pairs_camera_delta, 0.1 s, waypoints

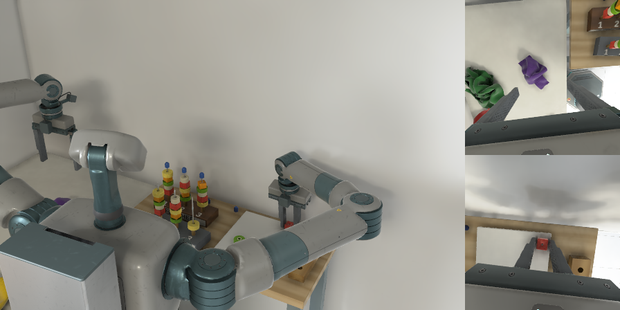R 192 235 1759, 8 79 61, 86 26 -44, 37. L -563 21 1719, -1 87 49, 92 20 -35, 128. Base. Camera 1090, 1 -87 -49

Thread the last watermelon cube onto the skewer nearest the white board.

R: position x=+0 y=+1 z=+1 rotation rx=+0.0 ry=-0.2 rz=-0.6 | L: position x=+0 y=+0 z=+0 rotation rx=+0.1 ry=+0.0 rz=+0.0 | base forward=+0 left=+0 turn_left=+0.0
